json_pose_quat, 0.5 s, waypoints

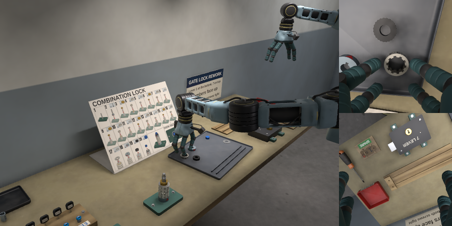R 471 -199 379, 0 0 -100, 44 90 0, 112, tips 19 -66 131, 19 66 131, -19 66 131, -19 -66 131. L 571 367 41, 0 0 -100, -23 97 0, 34, tips 19 25 131, 19 -25 131, -19 -25 131, -19 25 131. Base. Camera -143 1153 660, 66 -64 -39, -69 -72 2
{"right": {"position": [0.471, -0.199, 0.379], "rotation": [0.001, -0.229, -0.974, 0.001], "gripper": 0.112, "thumb": [0.019, -0.066, 0.131], "index": [0.019, 0.066, 0.131], "middle": [-0.019, 0.066, 0.131], "ring": [-0.019, -0.066, 0.131]}, "left": {"position": [0.571, 0.367, 0.041], "rotation": [0.001, -0.117, 0.993, 0.000], "gripper": 0.034, "thumb": [0.019, 0.025, 0.131], "index": [0.019, -0.025, 0.131], "middle": [-0.019, -0.025, 0.131], "ring": [-0.019, 0.025, 0.131]}, "base": [0.000, 0.000, 0.000]}

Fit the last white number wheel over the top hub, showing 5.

{"right": {"position": [0.471, -0.198, 0.379], "rotation": [0.002, -0.227, -0.974, -0.002]}, "left": {"position": [0.564, 0.368, 0.017], "rotation": [0.001, -0.045, 0.999, -0.001], "thumb": [0.019, 0.026, 0.131], "index": [0.019, -0.026, 0.131], "ring": [-0.019, 0.024, 0.131]}}
